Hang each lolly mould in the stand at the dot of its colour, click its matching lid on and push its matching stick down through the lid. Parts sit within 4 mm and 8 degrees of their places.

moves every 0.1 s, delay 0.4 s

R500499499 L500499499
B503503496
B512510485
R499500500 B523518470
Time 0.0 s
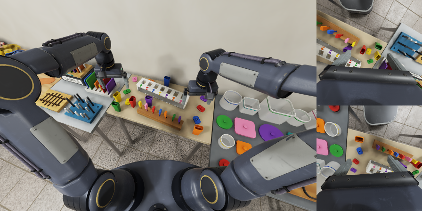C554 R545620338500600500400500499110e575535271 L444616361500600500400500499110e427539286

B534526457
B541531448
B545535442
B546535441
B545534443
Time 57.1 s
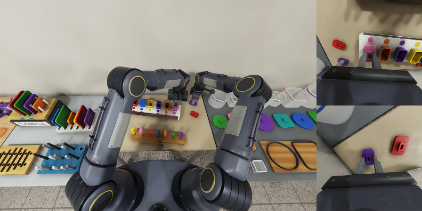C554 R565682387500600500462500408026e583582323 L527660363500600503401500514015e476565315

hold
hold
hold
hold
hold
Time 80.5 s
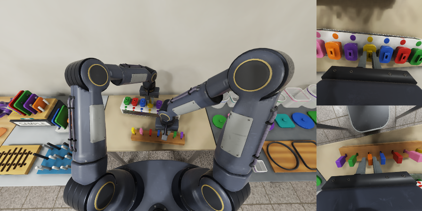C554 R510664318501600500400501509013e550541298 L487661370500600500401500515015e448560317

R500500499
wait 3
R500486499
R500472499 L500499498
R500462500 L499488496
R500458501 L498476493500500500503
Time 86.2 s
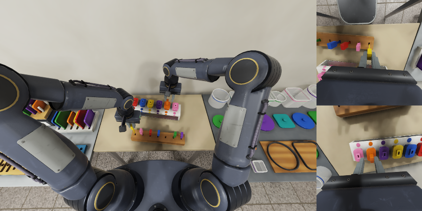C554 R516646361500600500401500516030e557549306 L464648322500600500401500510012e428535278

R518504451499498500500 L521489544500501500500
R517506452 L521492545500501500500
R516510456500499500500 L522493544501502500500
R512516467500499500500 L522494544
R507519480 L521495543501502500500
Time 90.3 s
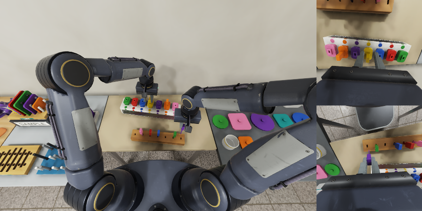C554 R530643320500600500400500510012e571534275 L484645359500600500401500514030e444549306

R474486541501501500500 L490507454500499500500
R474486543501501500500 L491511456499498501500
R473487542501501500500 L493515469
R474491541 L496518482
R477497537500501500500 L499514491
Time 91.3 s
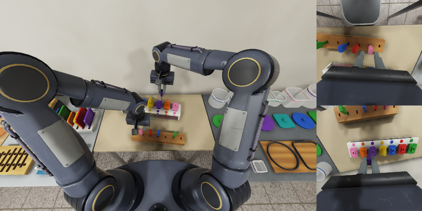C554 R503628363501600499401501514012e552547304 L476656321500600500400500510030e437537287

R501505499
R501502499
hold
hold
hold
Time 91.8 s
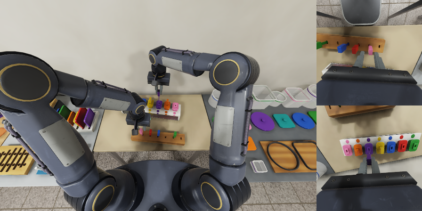C554 R500635368501600500401501514012e547552310 L476656321500600500400500510030e437537288

R501503499 L500503499
R502509499500501501500 L500506499
R502516499 L500508499
R500522499 L500508499
R500529499 L500509499
R501534499 L500510500e501505510
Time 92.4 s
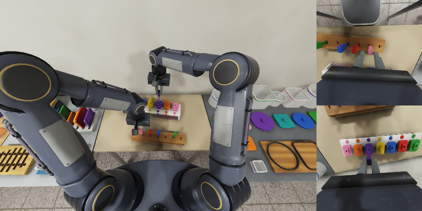C554 R500636368501600500401501514012e547552311 L476656321500600500400500510030e438538288

R501532499 L500509500
R501527499501500500518 L500507499501500499470
R501513499
R501501499 L501500499500500500500
hold
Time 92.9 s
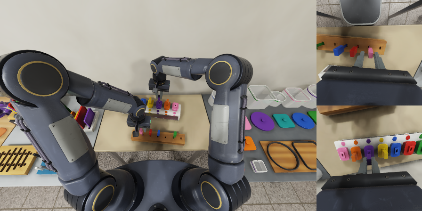C554 R500649368500600499401500515012e546556314 L475662321500600500400500510030e439540293

R500498499500500500500
hold
hold
hold
hold
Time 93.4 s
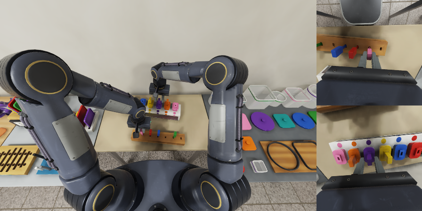C554 R501655368500600500401500515030e546558316 L476664321501600500400501510012e440540294

R500486499
R502474498 L500497499
R511471494500499500500e514488490 L500485499
R522475489 L500472499
R534483484500498500500 L502463501
R542491480500498500500 L505460503
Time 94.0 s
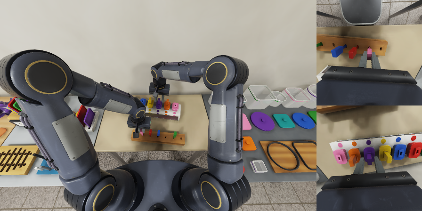C554 R501652368500600500401500515030e546557315 L476664321501600500400501510012e440540294

R548496478500498500500 L513464509
R550498477500497500500 L521471516
R550499476500497499500 L529477524500501500500
R548499476500497499500 L535481529500502500500
R549498477 L539484531
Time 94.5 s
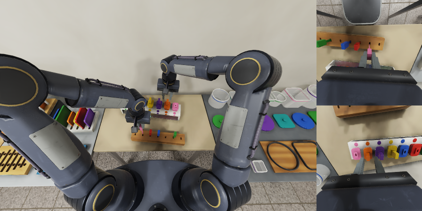C554 R514641362500600500401500513030e558548306 L476649322501600500400501510012e434536284

R550498476499498500500 L540487532501501500500
R548499477499497500500 L540488532501502500500
R549499476500497499500 L540489533
R547499477500497499500 L539489532
R548498477 L539489532501501500500
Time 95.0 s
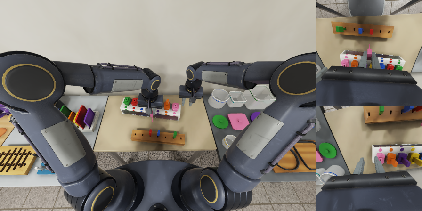C554 R542641349500600501400500508030e572541289 L493636335501600499401501512012e442538291

R548499477499498500500 L537492531501502500500
R546499477500497500500 L534497528
R539499480 L526506521
R531498485500498499500 L516513513
R516498492 L506513507
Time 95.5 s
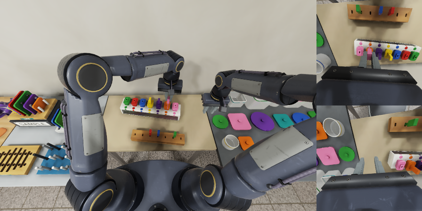C554 R568641337500600500400500503030e580537273 L515630354500600500401500514012e459548304

L500510502500501499500
R499499499 L499505500
L499502499
hold
hold
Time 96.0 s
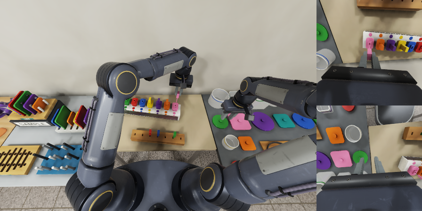C554 R587640328500600500400500499030e581536264 L527634364500600500401500515012e471558311

hold
hold
hold
R498499499 L498499498
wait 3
L498503499500499500500
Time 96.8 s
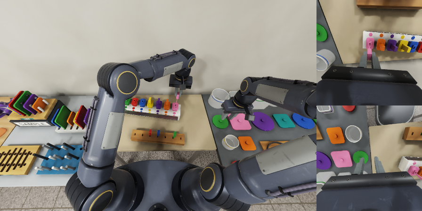C554 R587640328500600500400500499030e581536264 L527636364500600500401500516012e471559312

L497508499500498500500
L497515499
L498522498
L499530498
L498535499
L498533499
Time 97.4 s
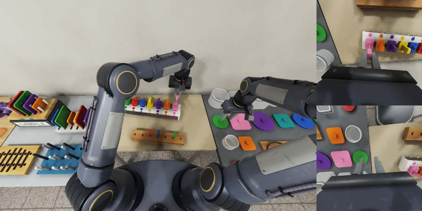C554 R587640328500600500400500499030e581536264 L526637364500600500401500515012e471559312

L498527498500500500518
L498514498
L498502499
L498499499
hold
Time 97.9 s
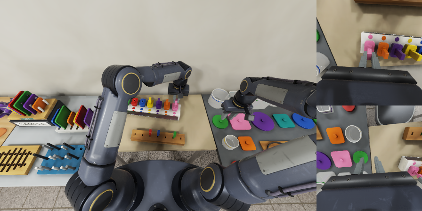C554 R587640328500600500400500499030e581536264 L526652364501600500401501514012e472563315

L499499499
hold
hold
hold
L499486499
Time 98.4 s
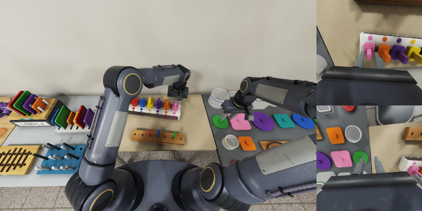C554 R587640328500600500400500499030e581536264 L526655364501600500401501514030e472564316

L499474496
L498475483500499500500e491484490
L496484469
L494493457500499500500
L494500448500498500500
L494504444
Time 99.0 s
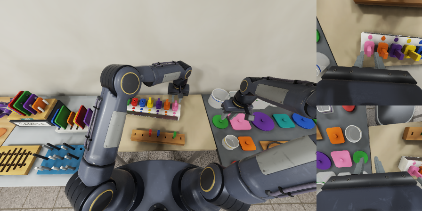C554 R587640328500600500400500499030e581536264 L526648362501600500401501514030e472562314

L494505445500499500500
L493507445500498500500
L493510450
L495516463499499500500
L497520478
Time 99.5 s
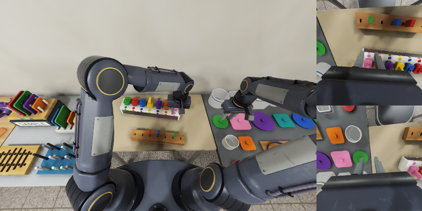C554 R587640328500600500400500499030e581536264 L523647337500600500401500512030e466549303

L498515489
L499507496
hold
hold
hold
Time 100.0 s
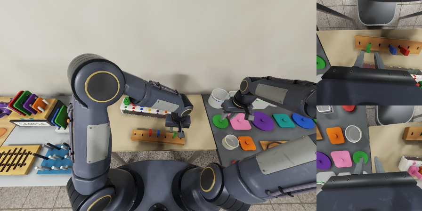C554 R587640328500600500400500499030e581536264 L521655317500600500400500509030e467543295

L499507499
L498514498
L498517498
L499515498
L500510499
hold
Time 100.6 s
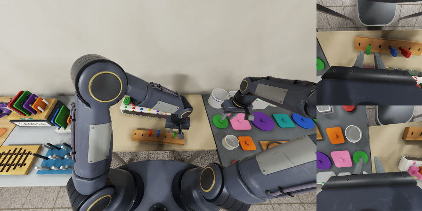C554 R587640328500600500400500499030e581536264 L521657317500600500400500509030e468544296

hold
L499499499500500500470
L499499499
hold
hold
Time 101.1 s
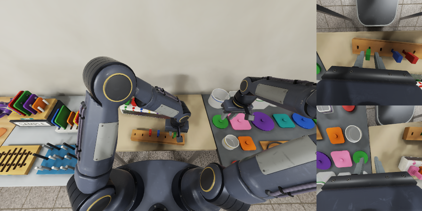C554 R587640328500600500400500499030e581536264 L521664316500600500400500509030e472547298

hold
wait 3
L499485499
R497498499 L499469500
R490492498 L497461501e478487489
R480488497500501500500 L493461503e476488490
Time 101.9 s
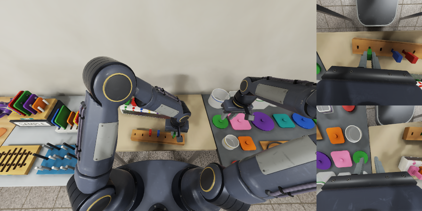C554 R587640328500600500400500499030e581536264 L521664316500600500400500509012e472547298

R465493495 L484466510e475490492
R453501494500501500500 L475473518e473493495
R448506494500502500500 L467480525500501500500
R446507493500502500500 L461485529
R446507493500502500500 L458489531
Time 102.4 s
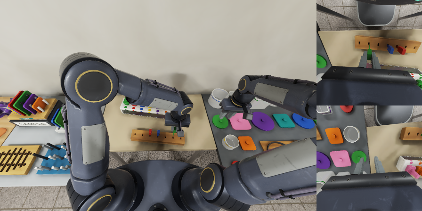C554 R583637328500600500400500500030e580535262 L520648317500600500400500509012e463541293

R446507493500502501500 L458492532500501501500
R447507493500502501500 L458493532
R448507493 L458494532501501500500
R448506494500502501500 L458494531501501500500
R447507494 L458493532
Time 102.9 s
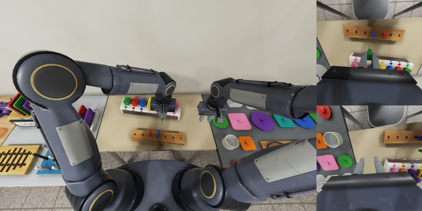C554 R555640325501600500400501503030e578535266 L502638331500600500401500510012e448539292

R447507494500502500500e479506532 L459493532500501500500
R446508493500502500500 L457494532
R449510493500502501500 L458494532
R453513494 L459493531501501501500
R465518495500501501500 L460494531
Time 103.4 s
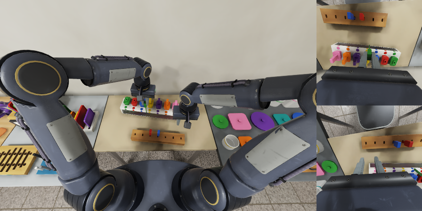C554 R527644322500600500400500506030e571536280 L479634350500600500401500512012e437540294

R479520497 L461496530500501500500
R492514498 L470502523
R499507499 L480508516
L490510507
R501500499 L497508501
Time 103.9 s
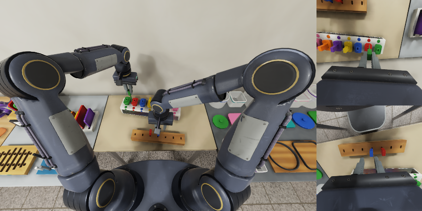C554 R501652319500600499400500509030e554541296 L456631368500600500401500514012e431545299

L501505499
hold
L501500499
hold
hold
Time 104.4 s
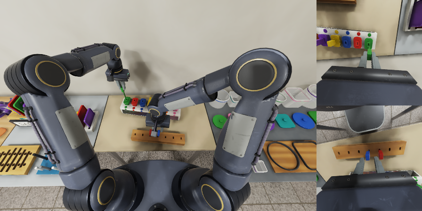C554 R498656318500600500400500509030e551542298 L446635376500600500401500515012e428550304

hold
hold
R502500499 L502499499
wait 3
R501503499501501499500 L502503499
R501506499 L504508499
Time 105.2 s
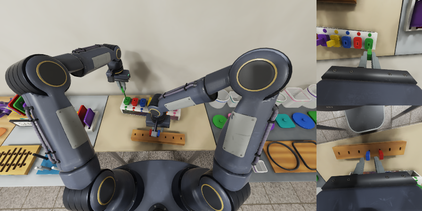C554 R499656318500600499400500509030e551542298 L447635376500600500401500515012e429550304

R501508499500501500500 L503516499
R501508499 L501522500
R501509499 L501529499500501500500
R501510500 L501535499
R500509500 L501534499
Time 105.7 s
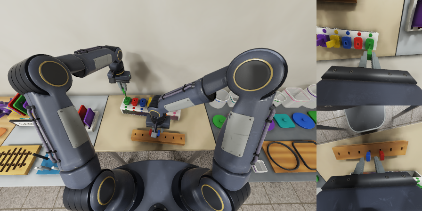C554 R499658318501600500400501510030e550542299 L448638376500600500401500515012e429551305

R500507499500500500470 L501527499500500499518
hold
L502502499
L502500499
hold
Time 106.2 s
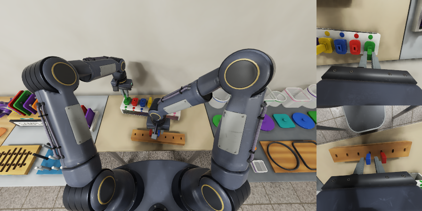C554 R499663319500600500401500510030e547544302 L447653376499600500401499516012e429555310

hold
hold
L500499499
hold
hold
R501485499 L500485499
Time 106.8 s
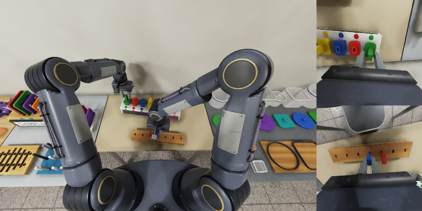C554 R499663318500600500401500510012e547545302 L448654376500600500401500516030e429556311

R501470500 L499471496
R499462501 L497469485501498500500
R497461505 L493475472500497500500
R493465514500501500500 L489483460500496501500
R488471524 L486491451500496501500
R484478534e493508515 L485496447500495500500
R480482542e488513522 L484498446500495500500
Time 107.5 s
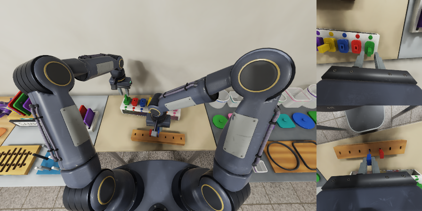C554 R499653319500600500401500510012e552541296 L447645373500600500401500514030e428551305

R478485547501501500500e482516525 L484499445500495500500
R479488546501502500500 L485498447499495500500
R478490547 L487498454499495500500
R477490548 L490499464499496500500
R478490547501501500500 L495499481
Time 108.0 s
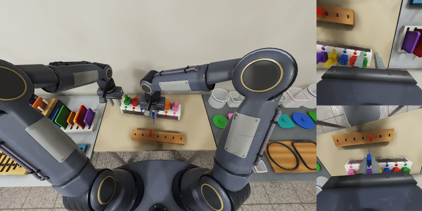C554 R492638335500600499401500511012e551543299 L439641347500600501400499506030e422539283

R480492545 L499499493
R484499536
R489506523
R495508511
R499508503
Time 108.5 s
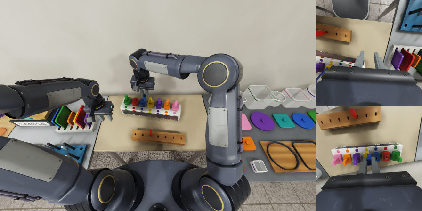C554 R479632361501600499401501513012e538554312 L433640327500600500400500498030e420534265

R501505499
R502502499
R502500499
hold
hold
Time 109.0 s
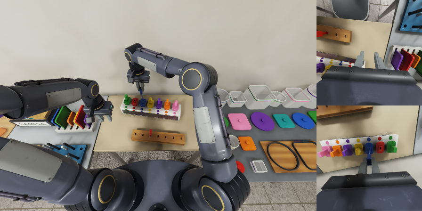C554 R474635372501600500401501514012e529564318 L433640326500600500400500499030e420534265

R501507499500501501500
R501515499499502501500
R501522499
R501526499
R501530499
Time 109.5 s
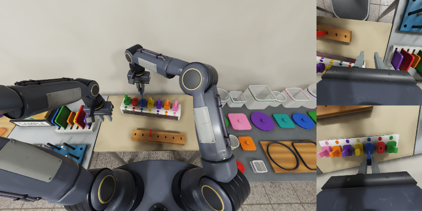C554 R474636372500600500401500514012e530564318 L433640326500600500400500499030e420534265

R501531499
R501527499e500512507
R501521499501500500518e501510506
hold
R502500499
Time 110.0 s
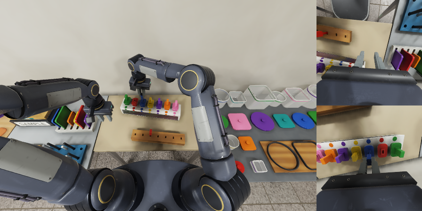C554 R474649372500600499401500516012e529567321 L433640326500600500400500499030e420534265

hold
R501499500500500500500
hold
L501499499
hold
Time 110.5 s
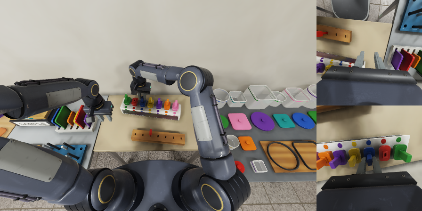C554 R474655372500600500401500516026e529570322 L433640326500600500400500499030e420534265

hold
R501486498
R501475496
R504475487
R507483475500499500500
R510491463
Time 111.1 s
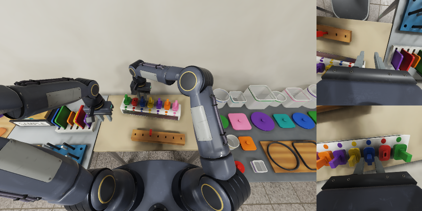C554 R474654372500600499401500516030e529570322 L433640326500600500400500499030e420534265

R512499453500499500500
R513503450500499500500
R514503449500499500500
R514503449500498500500e516480482
R513504450
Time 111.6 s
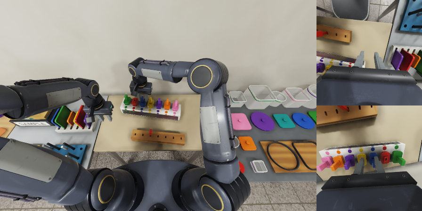C554 R477645360500600500401500515030e535560316 L433640326500600500400500499030e420534265

R513507450499499500500
R512511454499499500500
R509516467
R505518480
R502514491
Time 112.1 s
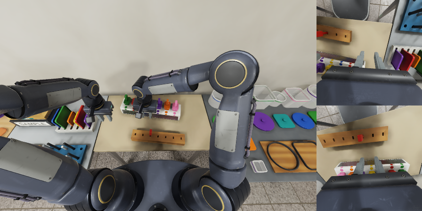C554 R484648333500600501401500512030e543547305 L433640326500600500400500499030e419534265

R501507497
hold
hold
hold
R501503499500499500500
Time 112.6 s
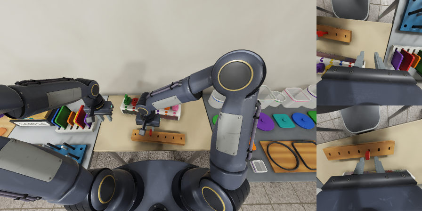C554 R487656320500600500401500511030e543544301 L433640327500600500400500499030e420535266

R502507499
R502509499500499500500
R502509499
R501512499
R500514499
R501509499
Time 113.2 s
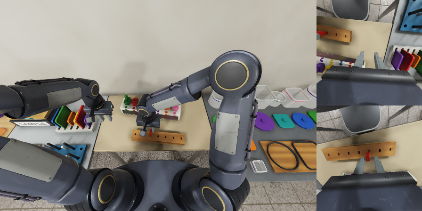C554 R487658320500600500401500510030e542545302 L433640326500600500400500499030e420534266

hold
hold
R501499499500500500470
hold
hold
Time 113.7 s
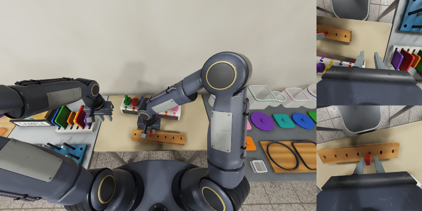C554 R488664320500600500400500510030e539548305 L433640326500600500400500499030e420534265

hold
hold
hold
hold
hold
R500484499
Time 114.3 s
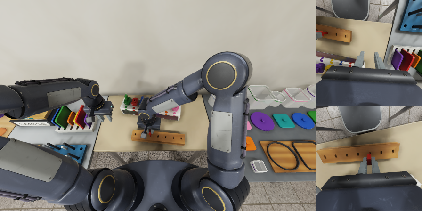C554 R488664320500600499400500510012e539547305 L433640326500600500400500499030e420534265

R500468499
R500457500e521487484
R499454503e520489485
R495459512
R489468522
R483476534500501500500
R478482543
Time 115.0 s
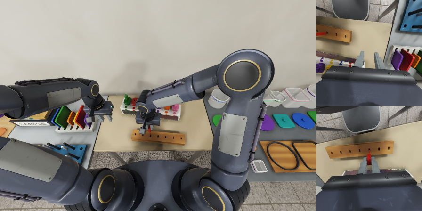C554 R487649320500600500400500510012e545543300 L433640326500600500400500499030e419534266

R477488546501501500500
R476491548501501500500
R476493548501501500500
R475493549
R476493548501501500500
